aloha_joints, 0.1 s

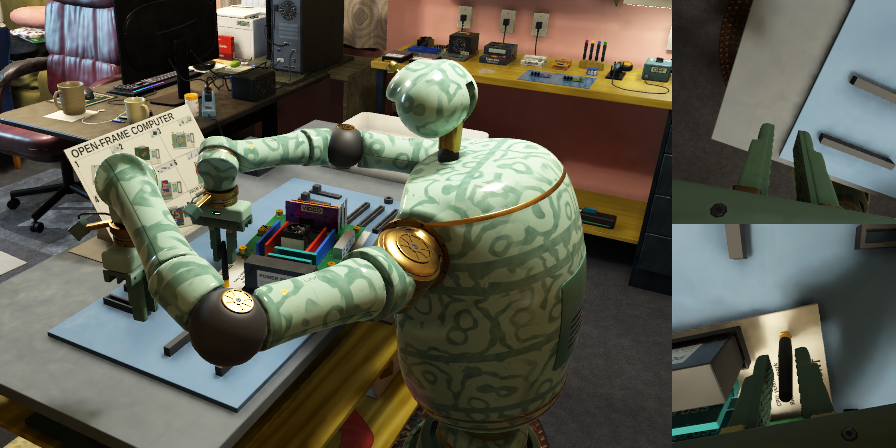R joints 108 -10 -86 57 -128 116 108, 538 95 914, 0 1 -100, 98 19 0, 21. L joints 132 76 -97 105 -131 138 -13, 438 425 1005, -1 0 -100, 16 -99 0, 19. Torso joints 197. Base. Camera -240 1085 1595, 42 -80 -44, -88 -47 2
[2.305, 1.332, -1.695, 1.839, -2.280, 2.414, -0.222, 0.17, 1.876, -0.171, -1.492, 1.000, -2.236, 2.032, 1.879, 0.19, 0.197, 0.000, 0.000, 0.000]

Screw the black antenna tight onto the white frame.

[2.305, 1.332, -1.695, 1.839, -2.280, 2.415, -0.222, 0.17, 1.886, -0.175, -1.507, 0.992, -2.219, 2.025, 1.789, 0.19, 0.197, 0.000, 0.000, 0.000]
